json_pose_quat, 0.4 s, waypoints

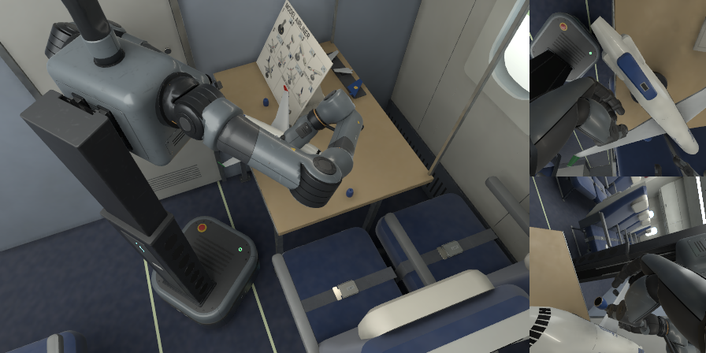R 281 -309 1026, 2 53 -85, -97 22 12, 16, tips 16 25 123, 26 71 125, 6 43 70, -13 40 62. L 280 -136 978, -5 -98 -17, 5 -17 98, 17, tips 16 -31 123, 25 -64 125, 6 -63 124, -13 -40 67. Base. Camera -321 -660 1939, 44 33 -84, 52 -85 -6
{"right": {"position": [0.281, -0.309, 1.026], "rotation": [0.174, -0.585, 0.763, 0.212], "gripper": 0.016, "thumb": [0.016, 0.025, 0.123], "index": [0.026, 0.071, 0.125], "middle": [0.006, 0.043, 0.070], "ring": [-0.013, 0.040, 0.062]}, "left": {"position": [0.280, -0.136, 0.978], "rotation": [0.644, 0.764, 0.004, -0.038], "gripper": 0.017, "thumb": [0.016, -0.031, 0.123], "index": [0.025, -0.064, 0.125], "middle": [0.006, -0.063, 0.124], "ring": [-0.013, -0.040, 0.067]}, "base": [0.000, 0.000, 0.000]}

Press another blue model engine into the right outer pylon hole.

{"right": {"position": [0.270, -0.360, 1.050], "rotation": [0.238, -0.456, 0.834, 0.199], "gripper": 0.021, "thumb": [0.017, 0.020, 0.124], "index": [0.026, 0.072, 0.125], "middle": [0.006, 0.044, 0.074], "ring": [-0.013, 0.040, 0.065]}, "left": {"position": [0.280, -0.136, 0.979], "rotation": [0.645, 0.763, 0.004, -0.039], "thumb": [0.016, -0.030, 0.123]}}
